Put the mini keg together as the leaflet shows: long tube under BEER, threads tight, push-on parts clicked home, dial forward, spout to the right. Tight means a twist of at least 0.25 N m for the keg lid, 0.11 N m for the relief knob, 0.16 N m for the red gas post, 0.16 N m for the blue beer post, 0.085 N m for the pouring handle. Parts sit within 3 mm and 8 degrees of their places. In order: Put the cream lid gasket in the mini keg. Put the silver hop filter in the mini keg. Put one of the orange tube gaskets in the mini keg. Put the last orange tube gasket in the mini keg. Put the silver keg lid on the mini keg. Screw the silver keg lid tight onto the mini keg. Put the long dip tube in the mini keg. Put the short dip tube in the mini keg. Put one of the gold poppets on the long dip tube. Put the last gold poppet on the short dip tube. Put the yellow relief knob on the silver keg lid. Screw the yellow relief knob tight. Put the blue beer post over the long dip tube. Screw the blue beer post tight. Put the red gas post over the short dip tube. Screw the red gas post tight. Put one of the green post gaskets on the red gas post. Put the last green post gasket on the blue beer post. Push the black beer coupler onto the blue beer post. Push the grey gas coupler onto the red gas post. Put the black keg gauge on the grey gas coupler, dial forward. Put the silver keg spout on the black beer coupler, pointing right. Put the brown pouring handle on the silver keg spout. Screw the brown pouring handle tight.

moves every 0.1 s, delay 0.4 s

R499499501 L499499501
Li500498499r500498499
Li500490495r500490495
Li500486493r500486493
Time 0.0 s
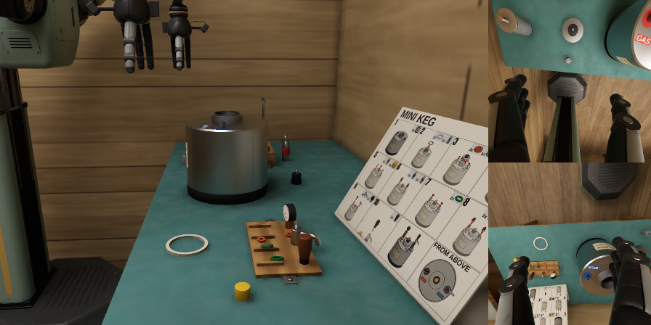C516 R442507474501600499490501599126t500425645i523574647m500574647r477574647e377421442 L450511581499600500510500401126t500576645i523426647m500426647r477426647e411415641

Li500480489r500480489
Li500485491r500485491
Li500487491r500487491
Li500491493r500491493
hold
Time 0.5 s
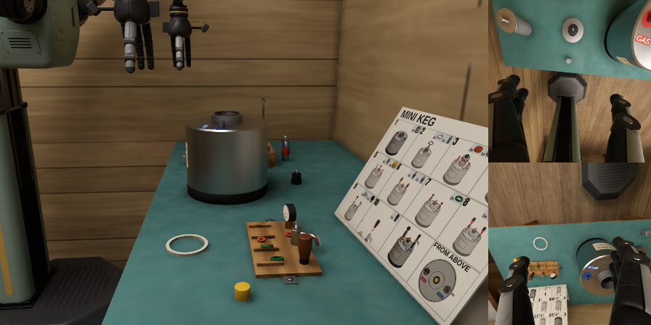C516 R442507474500600500490501599126t500425645i523574647m500574647r477574647e377421442 L450511581499600500510500401126t500576645i523412640m500426647r477412640e411415641

Li500497497r500497497
Ri500503499r500503499
Ri500511495r500511495
Ri500517491r500517491 Li500497497r500497497
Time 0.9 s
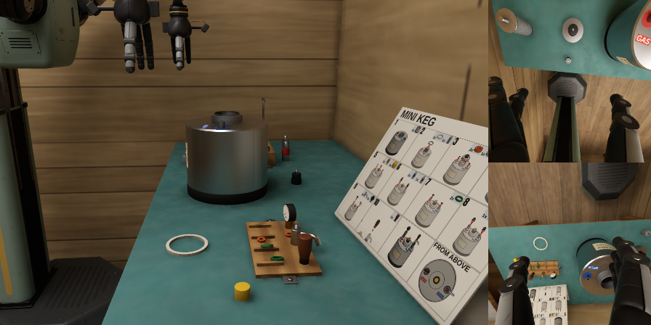C516 R442507474500600499490501599126t500425645i523574647m500574647r477574647e377421442 L450511581499600500510500401126t500576645i523399630m500426647r477399630e411415641

Ri500521487r500521487
Ri500517489r500517489
Ri500511492r500511492
Ri500508494r500508494
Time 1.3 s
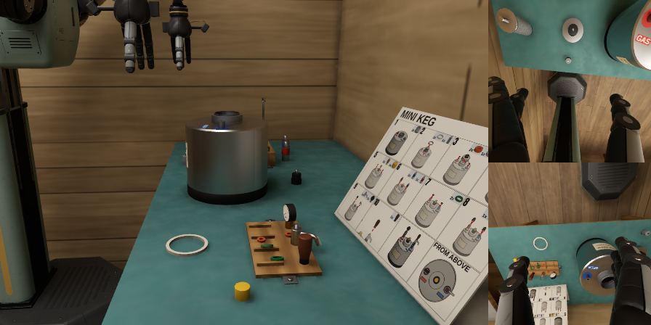C516 R442507474500600499490501599126t500425645i523586641m500574647r477586641e377421442 L450511581499600500510500401126t500576645i523400632m500426647r477400632e411415641

hold
hold
hold
R498499500
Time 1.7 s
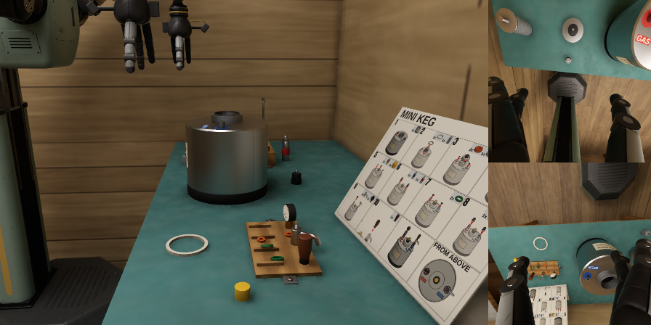C516 R442507474500600499490501599126t500424645i523601630m500574647r477601630e377421442 L450511581499600500510500401126t500576645i523400631m500426647r477400631e411415641

R497499499
R497499497
R496499496501500499500
R495499495e493502496
R495500494501500499500e493501497
R494500493502500499500e492503496
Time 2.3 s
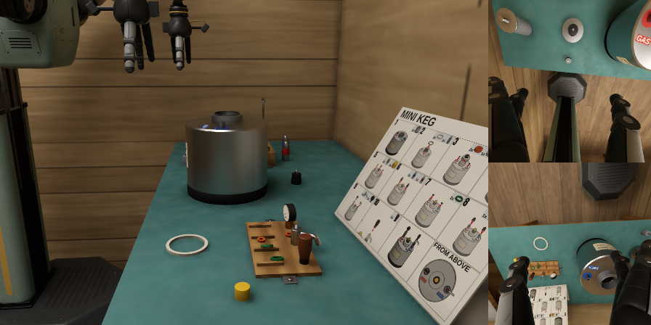C516 R442507473500600500490501599126t500424645i523603629m500574647r477603629e376421441 L450511581499600500510500401126t500576645i523400631m500426647r477400631e411415641

R493501493502501499500e491505495
R493502492502500499500e491506495
R493503492502499499500e490507494
R492503493503499499500e489509493
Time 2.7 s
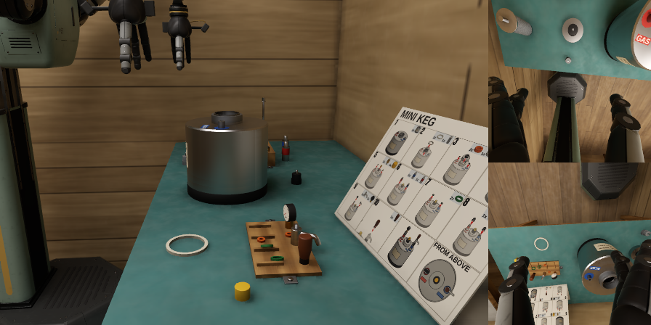C516 R440507471502600502490498599126t500424645i523603629m500574647r477603629e372423439 L450511581499600500510500401126t500576645i523400631m500426647r477400631e411415641

R491504494504499499500e489512492
R491506495504499499500e489513492
R491508496504498499500
R492508499504497499500
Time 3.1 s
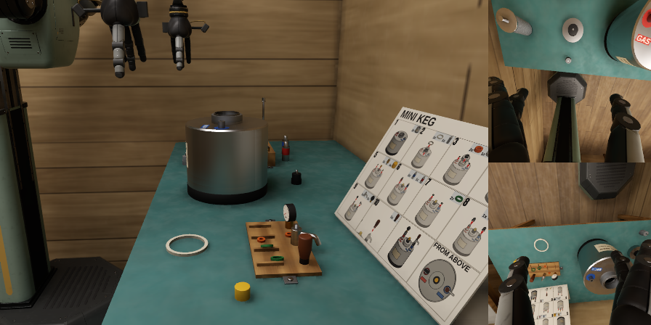C516 R437509467503600506489494599126t500424645i523603629m500574647r477603629e366427436 L450511581499600500510500401126t500576645i523400631m500426647r477400631e411415641

R492509501505497498500
R492511503505496498500e492520492
R493511505505495499500e495521492
R494512508506494499500e498522493
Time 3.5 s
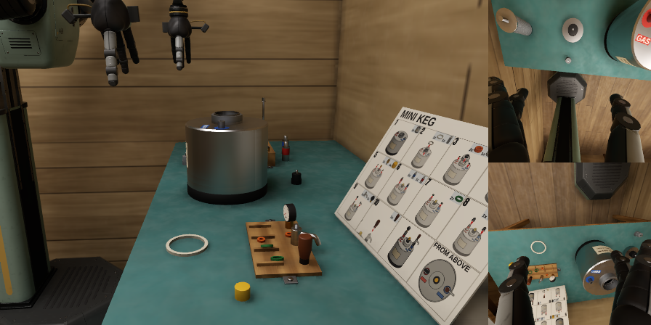C516 R434512465504599512487488598126t500424645i523603629m500574647r477603629e361434432 L450511581499600500510500401126t500576645i523399631m500426647r477399631e411415642

R495512511506493498500e498524493
R497512514506492498500e500525493
R498512517506491498500e505525495
R498512519506490497500e505525496
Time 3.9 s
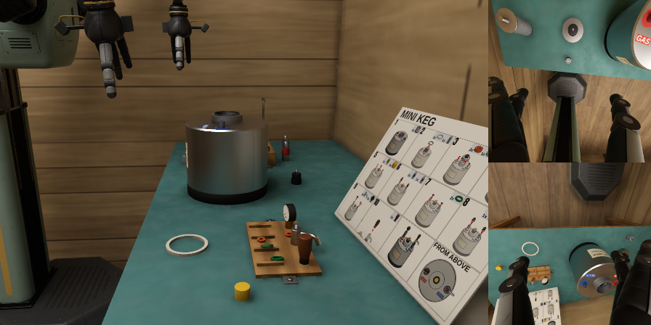C516 R432518467506597522478479595126t500424645i523603629m500574647r477603629e357442429 L450511581499600500510500401126t500576645i523399631m500426647r477399631e411415642

R499511521506489497500e508525497
R500509524505488497500e512523498
R501508525504487497500e516522499
R502507526504486497500e517519499
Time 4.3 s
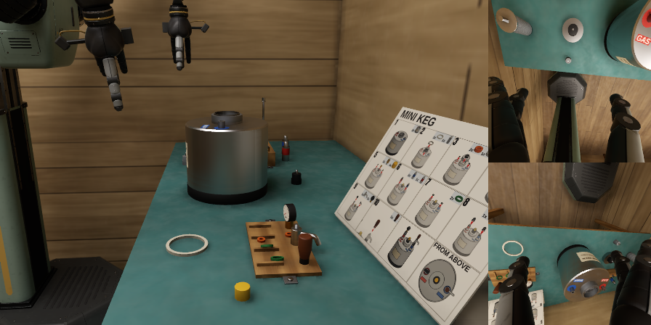C516 R431523473505595531467472590126t500424645i523603629m500574647r477603629e358453426 L450511581499600500510500401126t500576645i523399631m500426647r477399631e411415642

R502506526504486496500e518514500
R501505526503486496500e518512502
R502502525502485495500
R501502524501484496500 L498500501
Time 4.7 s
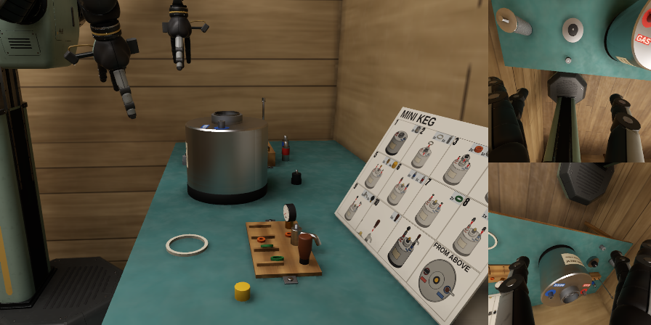C516 R432527483503592539449468580126t500424645i523603629m500574647r477603629e364462426 L450511581499600500510500401126t500576645i523399631m500426647r477399631e410416642

R501500523500484496500e523508505
R502499521499484495500e523499506 Le501499498
R501499519498485495500e522494506 Le499500498
R501498518497484495500e523493507
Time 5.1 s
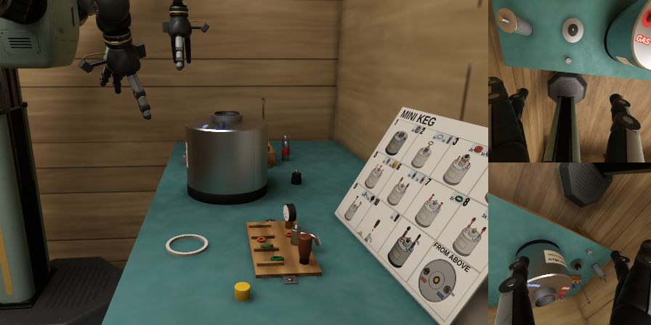C516 R433530494499591542430469565126t500424645i523603629m500574647r477603629e372467427 L450511581499600500510500401126t500576645i523399631m500426647r477399631e411415641

R501496516496483495500e524490507
R501497512496485495500e519489507
R501497508496486496500e517488507
R501496505495487496500e517487509
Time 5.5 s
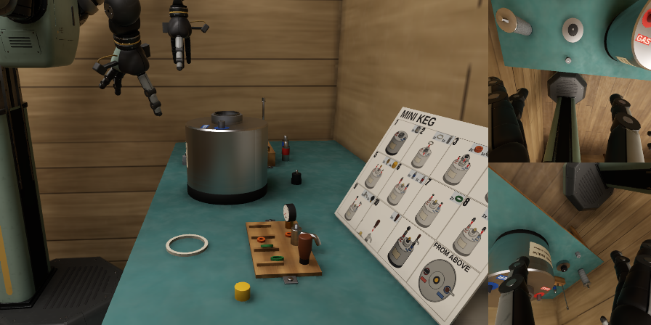C516 R434530503495592539414476544126t500424645i523603629m500574647r477603629e381465430 L450512581499600500510500401126t500576645i523399631m500426647r477399631e410415641

R501495503494488496500e516485509
R500495501494488496500e512483507
R501495499494489496500e510483507
R501495497493490496500e510483508
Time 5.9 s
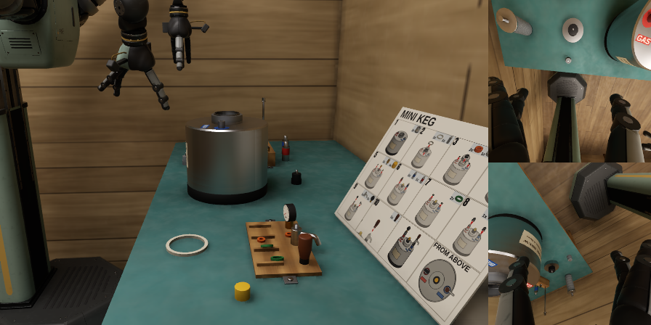C516 R435529507493594533405483528126t500424645i523603629m500574647r477603629e388460433 L450512581499600500510500401126t500576645i523399631m500426647r477399631e410415641

R501494496493491497500e508483506
R502494495494492497500e506482507
R502494494494493497500e504482506
R501494493494494497500e503484506
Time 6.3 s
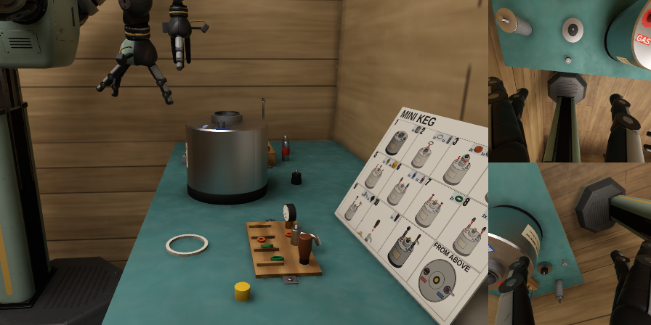C516 R436527506494597523401491512126t500424645i523603629m500574647r477603629e393453436 L450512581499600500510500401126t500576645i523399631m500426647r477399631e410415641

R500494493494495498500e503484506
R500494493495495498500e502486506
R501494493496496498500e501488505
R501495494496497498500e500488504
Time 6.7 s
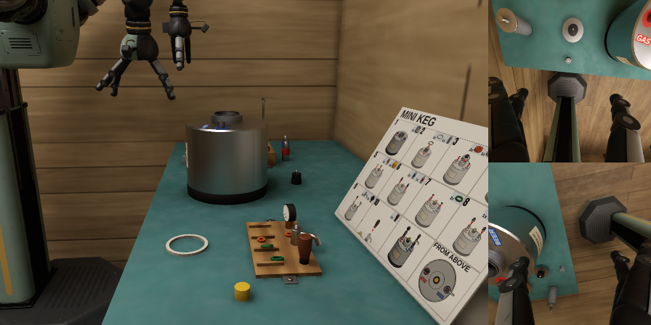C516 R437525503496599513400496501126t500424645i523603629m500574647r477603629e394445438 L450511581499600500510500401126t500576645i523399631m500426647r477399631e410415641

R500495494496497499500e501490504
R500495495496497499500e502493504
R500496496e501494503
R499497498498499499500e501495502
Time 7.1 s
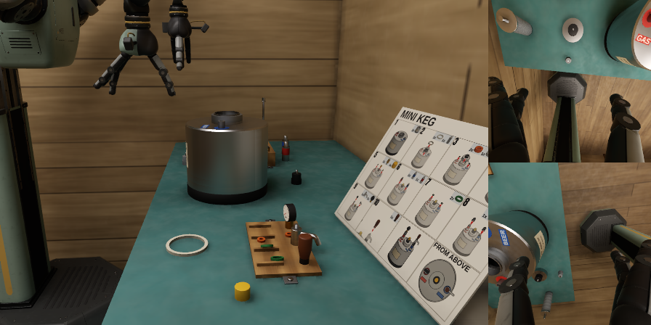C516 R438523499498600505400499494126t500424645i523603629m500574647r477603629e394440440 L450511581499600500510500401126t500576645i523399631m500426647r477399631e410415641

R499498499e501496502
hold
hold
hold
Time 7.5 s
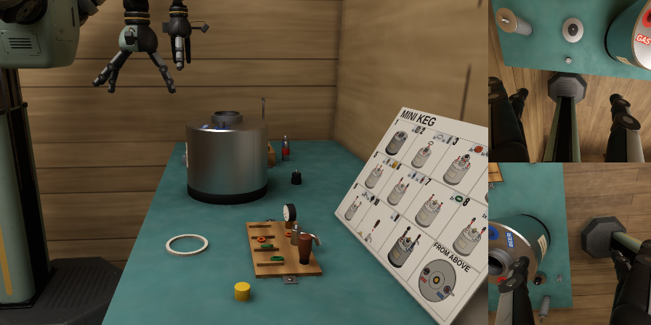C516 R438521497500600500400500490126t500424645i523603629m500574647r477603629e393437441 L450511581499600500510500401126t500576645i523399631m500426647r477399631e410415641

hold
hold
R498498502
hold
R498498501
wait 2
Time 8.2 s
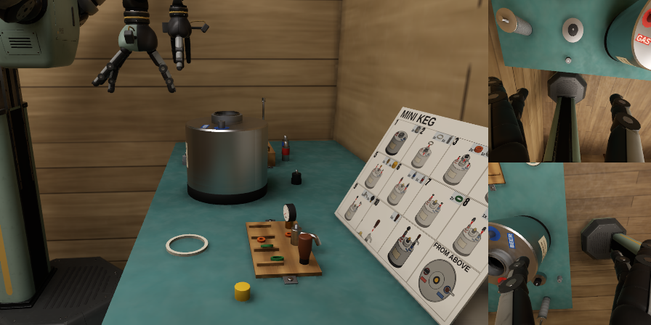C516 R438521497500600500400500490126t500424645i523603629m500574647r477603629e393437441 L450512581499600500510500401126t500576645i523399630m500426647r477399630e410415641

L499498501
R499493501e502494501 L499493501e502497500
R499485501e502485501 L499486501e502489500
R499479501e502479501 L498479501e501481499
R498478501e502478501 L498478501e501479499
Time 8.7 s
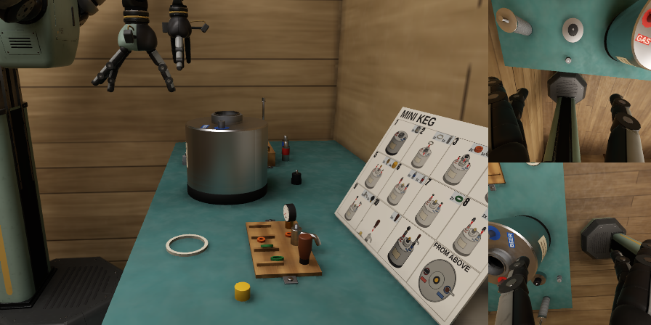C516 R438521497500600500400500490126t500424645i523603629m500574647r477603629e393437441 L450511581499600500510500401126t500576645i523399630m500426647r477399630e410415641

R498480501e502481501 L498481501e501482499
R498488501e502488501 L499488501e501489499
R499495501
hold
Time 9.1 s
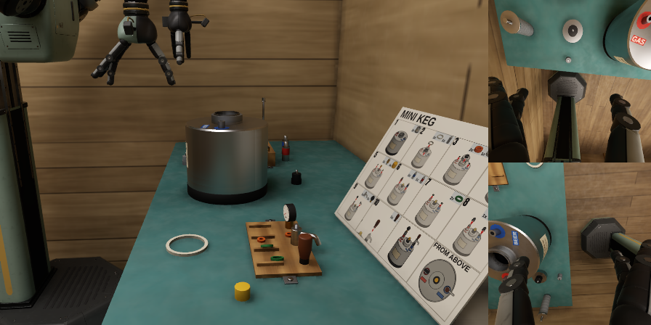C516 R438513497500600500400500490126t500424645i523603629m500574647r477603629e393429441 L450503581499600500510500401126t500576645i523399630m500426647r477399630e410407642

hold
Li500498498r500498498
hold
B501498500
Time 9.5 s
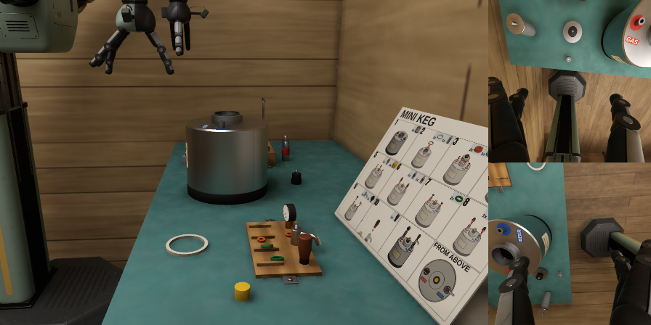C516 R438510497500600500400500490126t500424645i523603629m500574647r477603629e393426441 L450501581499600500510500401126t500576645i523398630m500426647r477398630e411404641

B503493502
B507484505
B512475507
B516467509
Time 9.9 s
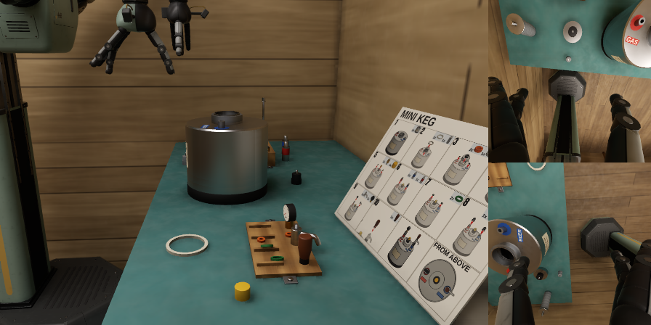C516 R438510497500600500400500490126t500424645i523603629m500574647r477603629e393426441 L450500581499600500510500401126t500576645i523399630m500426647r477399630e411404641

B519460511
B521453514
B524448515
B526445516
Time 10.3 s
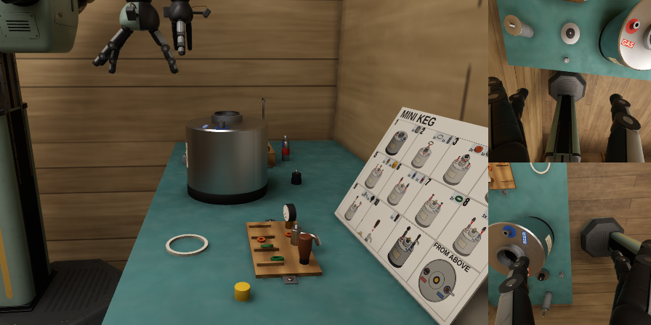C516 R445510490500600500401500488126t500424645i523603629m500574647r477603629e402426433 L455500574499600500513500401126t500576645i523399630m500426647r477399630e415404633

B528441517
B528440517
B528440517
B528440517
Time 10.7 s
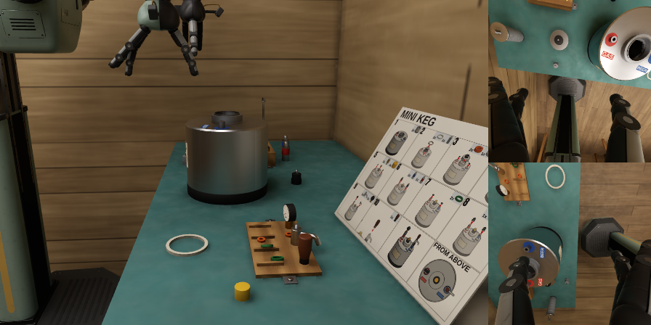C516 R462510473500600500401500484126t500424645i523603629m500574647r477603629e421426415 L468500558499600500517500401126t500576645i523399630m500426647r477399630e425404616

B527443516
B525446516
B523451514
B520458512
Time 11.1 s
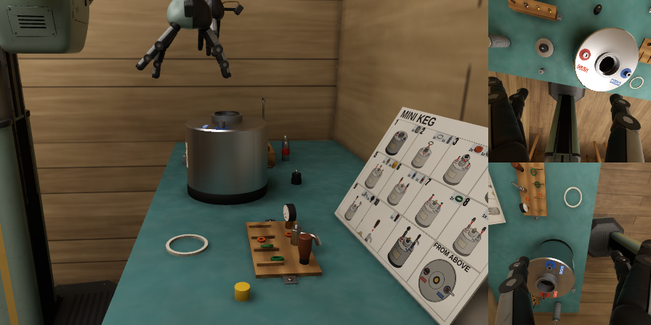C516 R482510455500600500402500478126t500424645i523603629m500574647r477603629e444426395 L484501540499600500522501402126t500576645i523399630m500426647r477399630e438404596

B517464510
B513472508
B509481506
B505490503
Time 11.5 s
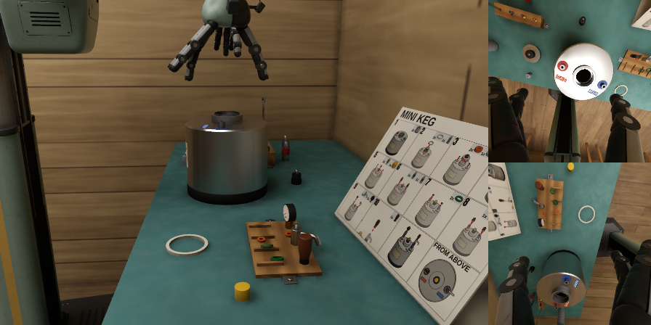C516 R500510441500600500403500474126t500424645i523603629m500574647r477603629e464425379 L498501526499600500526501404126t500576645i523399630m500426647r477399630e449404580

hold
hold
hold
hold
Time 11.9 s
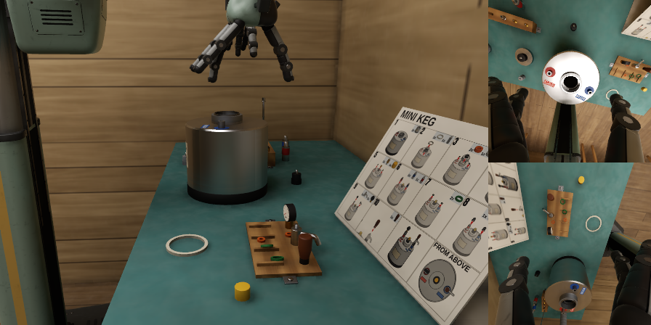C516 R508510436500600500404500472126t500424645i523603629m500574647r477603629e473425373 L504501521499600500528501404126t500576645i523399630m500426647r477399630e454404574

hold
hold
hold
hold
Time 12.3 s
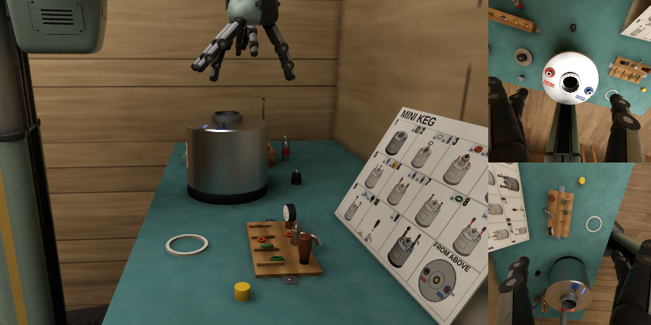C516 R507510437500600500404500472126t500424645i523603629m500574647r477603629e473426373 L503500522499600500528500404126t500576645i523399630m500426647r477399630e454404574

R494503504t500501500m500499500 L495500507500496500500t500499500i500499499m500502500r500499499
R490510507t500505500m500495500 L492501513499491501500t500495500m500505500
R484520511t500508500m500492500 L487503524498483503500t500492500m500508500
R478528515t500510500m500490500 L483505534498476504500t500490500m500510500
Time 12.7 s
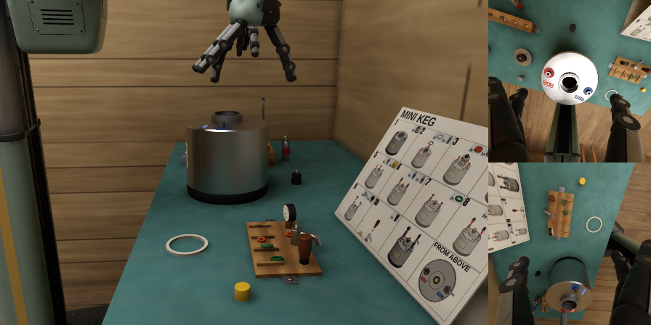C516 R507510436500600500404500472126t500424645i523603629m500574647r477603629e473426373 L504500521499600500528500404126t500576645i523399630m500426647r477399630e454404574

R473534518t500510500m500490500 L479507542497471504500t500490500m500510500
R471536518t500509500m500490500e518507516 L477508544496468504500t500491500m500510500
R471538513t500507499m500489499 L476507545496468504500t500493500m500511500
R472540506t500506499m500489499e516525509 L476507545496468504500t500494500m500511500
